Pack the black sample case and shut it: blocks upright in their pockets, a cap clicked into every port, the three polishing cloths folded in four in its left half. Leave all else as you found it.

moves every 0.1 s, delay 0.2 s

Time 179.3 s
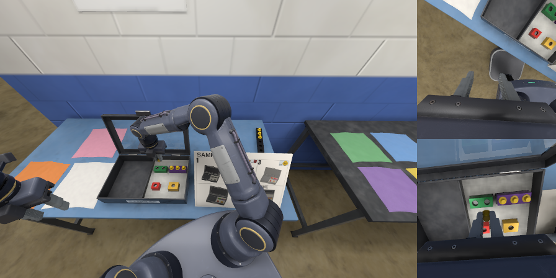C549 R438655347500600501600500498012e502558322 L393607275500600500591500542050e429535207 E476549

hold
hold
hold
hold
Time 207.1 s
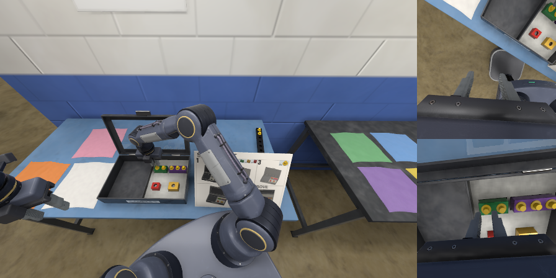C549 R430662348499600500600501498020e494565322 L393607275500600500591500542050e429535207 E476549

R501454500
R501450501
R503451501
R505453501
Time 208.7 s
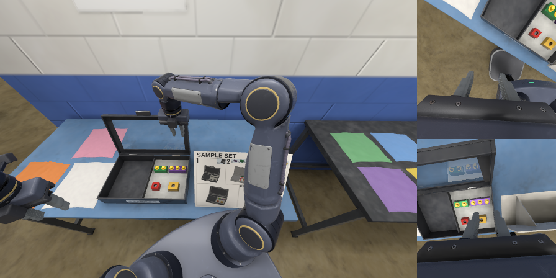C549 R473613357500600506600501494028e535539308 L393607275500600500591500542050e429535207 E476549

R548492512501502500500
R547495514501502500500
R546500518502501499500
R544504521502501499500
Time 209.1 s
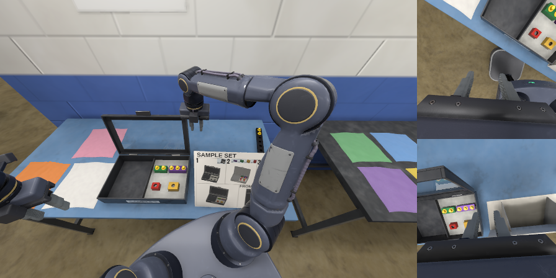C549 R493610362500600508600501492028e547537302 L393607276500600500591500542050e429535207 E476549

R542507523
R542508526501501500500
R540509526502501500500
R542510527502502499500
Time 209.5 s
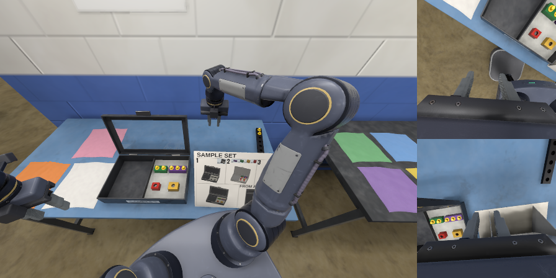C549 R514613374501600510600500491028e552537302 L393607276500600500591500542050e429535207 E476549

R542510527502502499500
R541510526502501500500
R542510527502501500500
R542510527502501500500
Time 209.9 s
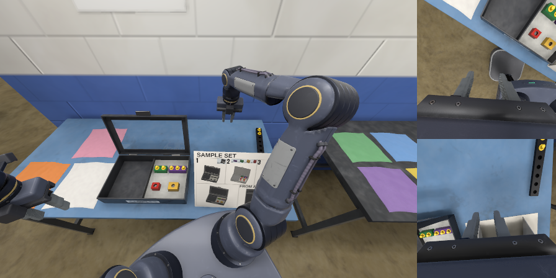C549 R530617384501599512599500489028e554539306 L393607276500600500591500542050e429535207 E476549

R542510527502501499500
R541510526502501500500
R540510526502501500500
R540511526
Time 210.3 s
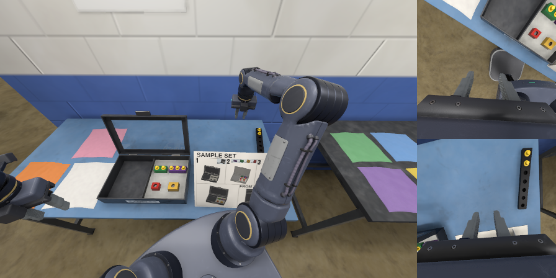C549 R550623398501599514599500487028e556544313 L393607275500600500591500542050e429535207 E476549

R539514525502501499500
R538517523502502499500
R536522521502502500500
R534527518
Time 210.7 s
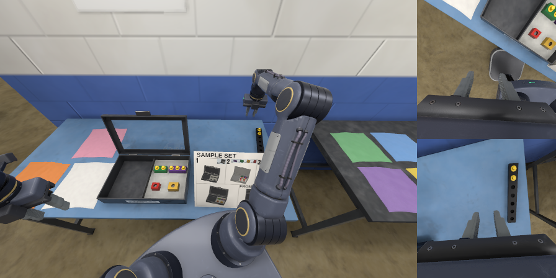C549 R565628408502599516599500486028e558551323 L393607275500600500591500542050e429535207 E476549

R532531516502501500500
R532534516
R530534515
R530536514501501499500
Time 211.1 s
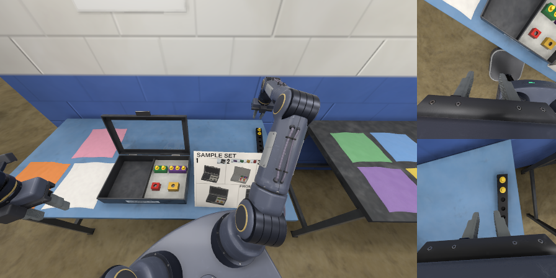C549 R579642416502598517599501484028e563562332 L393607275500600500591500542050e429535207 E476549

R526535512502501499500
R521533510
R516533507
R511532504501500500500
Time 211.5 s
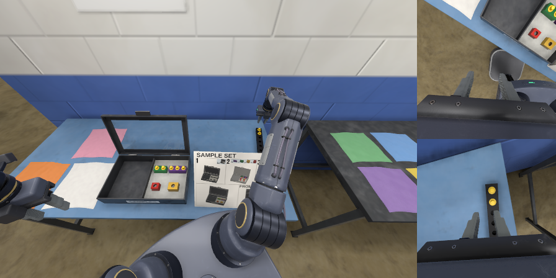C549 R590658421503598518599500484028e568575339 L393607275500600500591500542050e429535207 E476549

R506528502
R503522500
R501515499
R501509498
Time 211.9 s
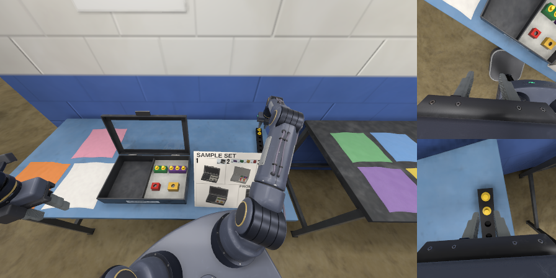C549 R594670423503598519599500484028e570584342 L393607275500600500591500542050e429535207 E476549

R500503498
R500500499
hold
hold
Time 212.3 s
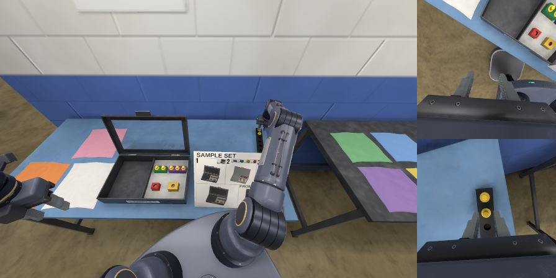C549 R594673423503598519599500484028e570585343 L393607275500600500591500542050e429535207 E476549

hold
hold
R499498498
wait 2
R499499499
hold
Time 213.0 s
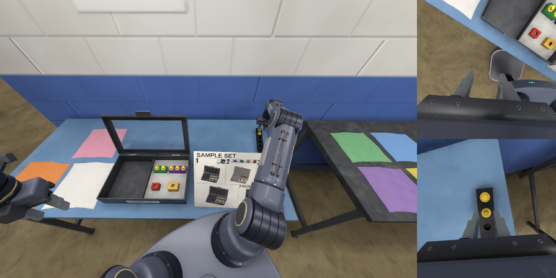C549 R594673423503598519599500484028e570585343 L393607275500600500591500542050e429535207 E476549

hold
R499501499
R499503498
R499506498
R499508498
R499510499
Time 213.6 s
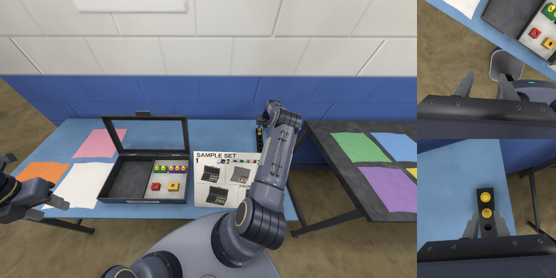C549 R594674423503598519599500484028e570586343 L393607275500600500591500542050e429535207 E476549

R499510499
R500509499
R500507499
R500504499
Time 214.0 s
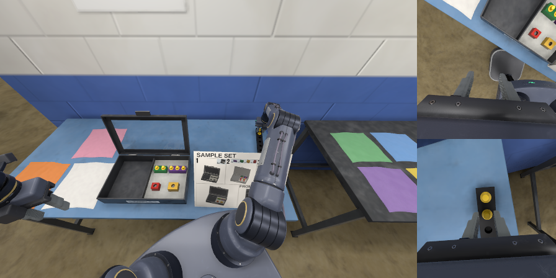C549 R593679423503598519599500484028e570588344 L393607275500600500591500542050e429535207 E476549

R499502499
hold
hold
hold
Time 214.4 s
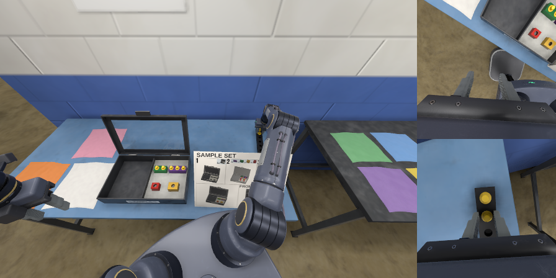C549 R593681423503598519599500484028e570589344 L393607275500600500591500542050e429535207 E476549

R500499498500500500472
hold
hold
hold
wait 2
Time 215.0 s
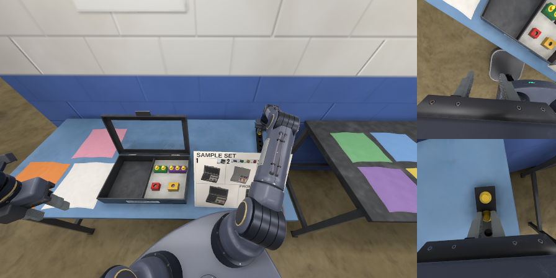C549 R593681423503598519599500484012e570589344 L393607275500600500591500542050e429535207 E476549

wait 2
R500498499
R500496499
R499494499
R499493499
R500492499
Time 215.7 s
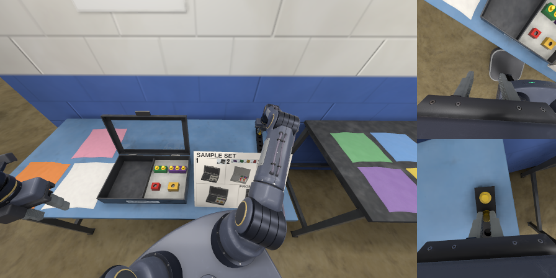C549 R593680423503598519599500484012e570589344 L393607275500600500591500542050e429535207 E476549

R500489499
R499484499
R499480499
R497475498
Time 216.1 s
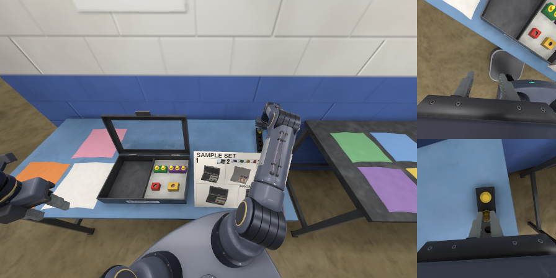C549 R593676423503598519599500484012e570586343 L393607275500600500591500542050e429535207 E476549

R494470496
R489466494
R485464492
R480463489500499500500
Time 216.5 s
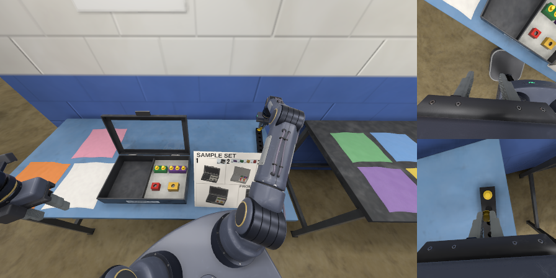C549 R591664422503598519599500484012e568578340 L393607275500600500591500542050e428535207 E476549

R475461487
R473461485e492469481
R472461484499499500500
R472462484
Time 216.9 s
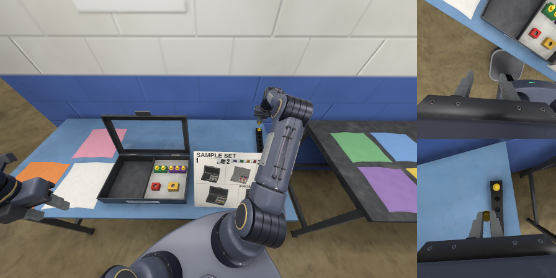C549 R580646416503598520599500485012e564564333 L393607275500600500591500542050e429535207 E476549

R470462484500499500500
R469466483
R468470481500499500500
R466476478
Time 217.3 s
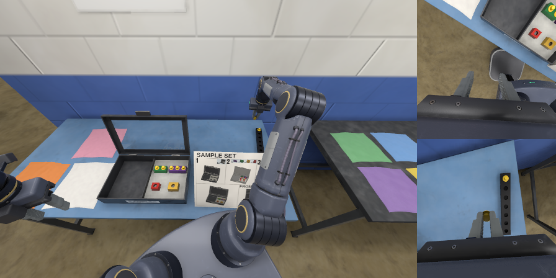C549 R568632410503598520599500486012e560553324 L393607275500600500591500542050e429535207 E476549

R463480475499499501500
R462485474
R461488473500499500500
R460489473500498500500
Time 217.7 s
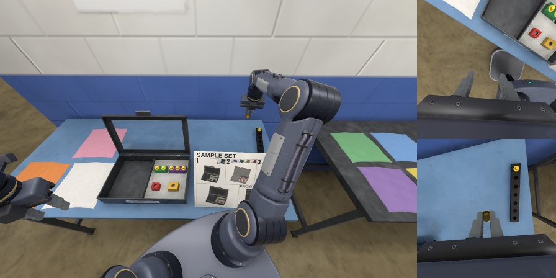C549 R550623399502598519599500487012e557544314 L393607275500600500591500542050e429535207 E476549

R460489472
R461489472
R461489472500499500500
R460488472
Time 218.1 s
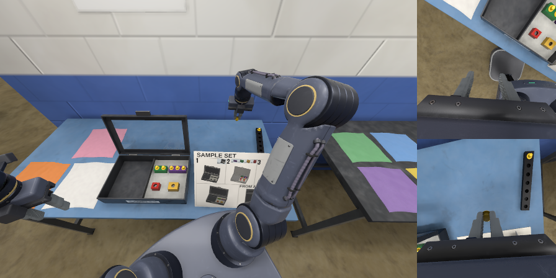C549 R533618387502598519599500489012e555539305 L393607275500600500591500542050e429535207 E476549

R461489473
R460489473499499501500
R460489472
R460489471500499500500
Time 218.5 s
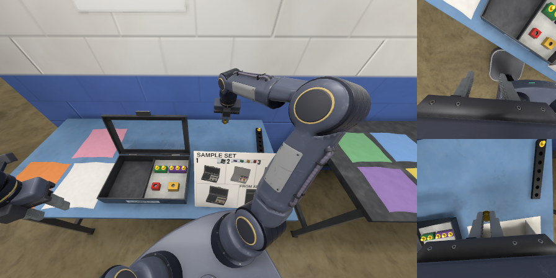C549 R518614377502598519599500490012e554537300 L393607276500600500591500542050e429535207 E476549

R460490471500498500500
R461492472
R462496472
R462501471500499500500
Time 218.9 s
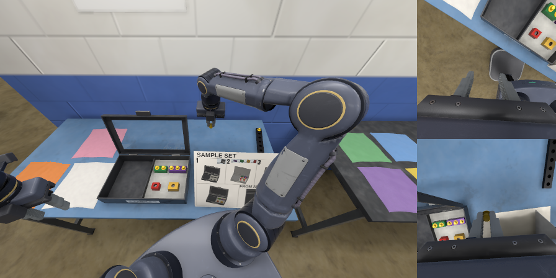C549 R500610365502598519600500492012e551535298 L393607276500600500591500542050e429535207 E476549

R463505471500498500500
R463508470500498501500
R464511470500498501500
R464512469
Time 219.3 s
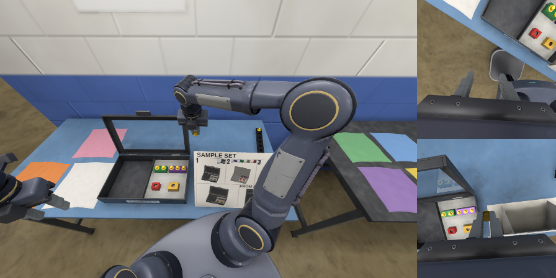C549 R483612353501598520600500494012e546535299 L393607276500600500591500542050e429535207 E476549

R464513469500498500500
R464514470
R466514471499498501500
R472517474
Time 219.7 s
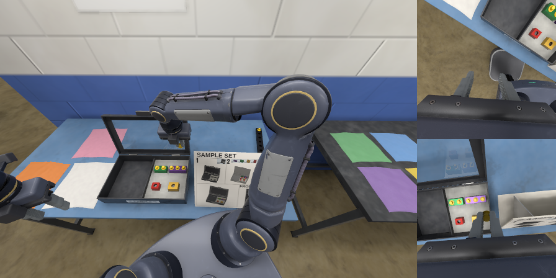C549 R467618340501598520600500496012e536536301 L393607276500600500591500542050e429535207 E476549

R478521477500499501500
R486527482
R492532485500499500500
R497534488e484507507
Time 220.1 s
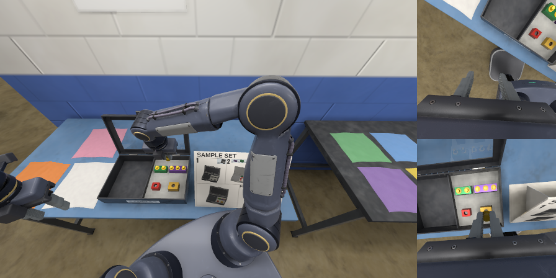C549 R457628330500598519600500498012e526537302 L393607276500600500591500542050e429535207 E476549

R500536490e484507508
R501537491e483507506
R501536491e481507504
R501530491e483507503
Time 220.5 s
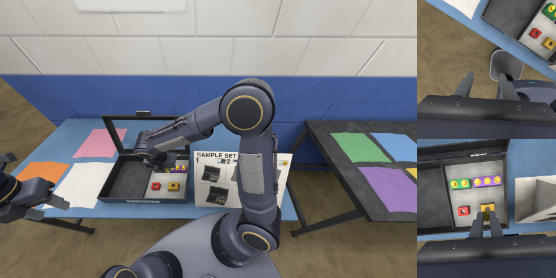C549 R456644326500598519600500498012e518540305 L393607276500600500591500542050e429535207 E476549

R502525493e485506503
R502518495e488505502
R501510497e493503501
R501505498
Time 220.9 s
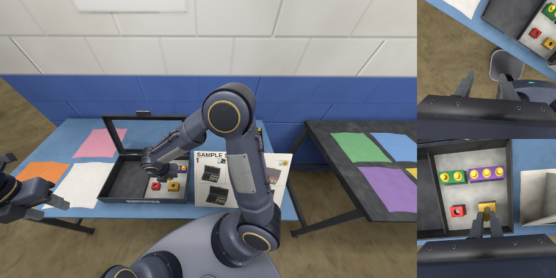C549 R456655323500598519600500498012e512543306 L393607276500600500591500542050e429535207 E476549

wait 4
R502500500
hold
hold
hold
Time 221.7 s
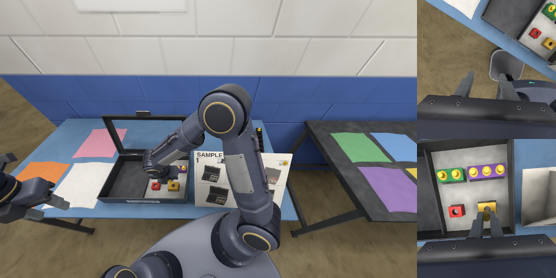C549 R456657323500598519600500498012e511543307 L393607276500600500591500542050e429535207 E476549

R501502499
R501504499
R502508500
R502512500
R501514499
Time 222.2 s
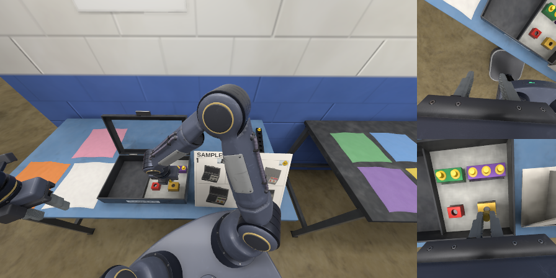C549 R456658323500598519600500498012e509544307 L393607276500600500591500542050e429535207 E476549

R501514499
R501515499
R501513500
R501509500
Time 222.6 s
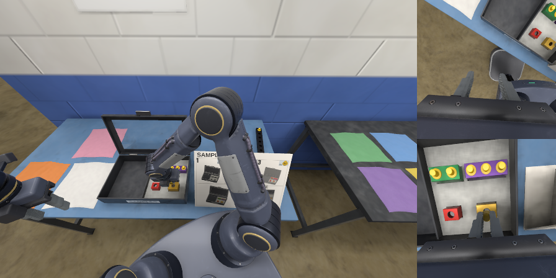C549 R456665323500598519600500498012e505546308 L393607276500600500591500542050e429535207 E476549

R501505500
hold
R501500499
hold
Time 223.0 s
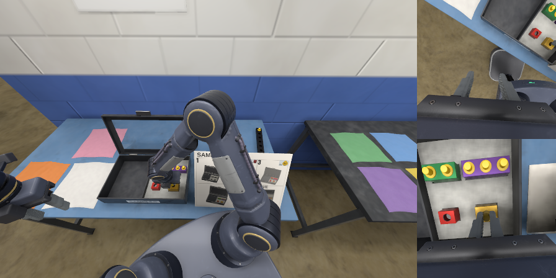C549 R456668323500598519600500498012e502548308 L393607276500600500591500542050e429535207 E476549

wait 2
R501500499
R501501499
R501502499
R501503500
